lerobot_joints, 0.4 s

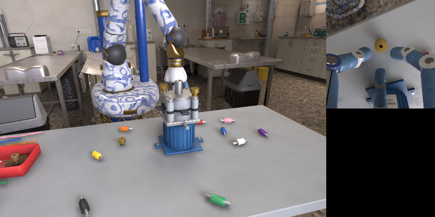R joints -32 16 9 128 -4 37 6, 326 218 876, -1 -1 -100, 80 61 -1, 33, tips 0 -24 147, 21 13 146, -21 12 146. Torso joints 495. Base. Camera 1085 -8 1160, -91 21 -36, 23 97 -3
{"j1.pos": -31.6, "j2.pos": 16.2, "j3.pos": 8.8, "j4.pos": 128.1, "j5.pos": -4.5, "j6.pos": 36.6, "j7.pos": 6.4, "grip.pos": 23, "thumb_x.pos": 0.0, "thumb_y.pos": -24.3, "thumb_z.pos": 147.0, "index_x.pos": 21.3, "index_y.pos": 12.5, "index_z.pos": 146.4, "middle_x.pos": -21.0, "middle_y.pos": 11.8, "middle_z.pos": 146.4, "t1.pos": 494.6, "forward.pos": 0.0, "left.pos": 0.0, "turn_left.pos": 0.0}

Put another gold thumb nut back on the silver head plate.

{"j1.pos": -31.4, "j2.pos": 16.4, "j3.pos": 9.2, "j4.pos": 128.5, "j5.pos": -4.8, "j6.pos": 35.9, "j7.pos": 4.8, "grip.pos": 23, "thumb_x.pos": 0.0, "thumb_y.pos": -24.3, "thumb_z.pos": 147.0, "index_x.pos": 20.9, "index_y.pos": 12.9, "index_z.pos": 146.5, "middle_x.pos": -21.0, "middle_y.pos": 11.9, "middle_z.pos": 146.3, "t1.pos": 494.6, "forward.pos": 0.1, "left.pos": 0.0, "turn_left.pos": 0.0}
